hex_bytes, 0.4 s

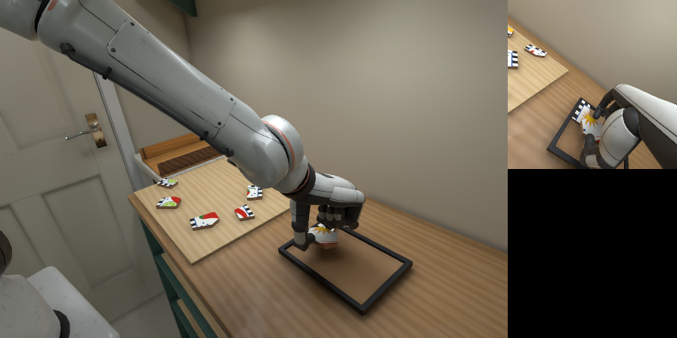R 96 408 482, 2 100 3, 78 -4 63, 23, tips 24 36 155, 24 97 157, 9 64 89, -14 60 80, -31 60 72. Base. Camera 455, -5 44 90, 99 11 0

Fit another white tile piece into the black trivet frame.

75180A8718037FA83CF14800800800800800800800800800800800800800800800800800800
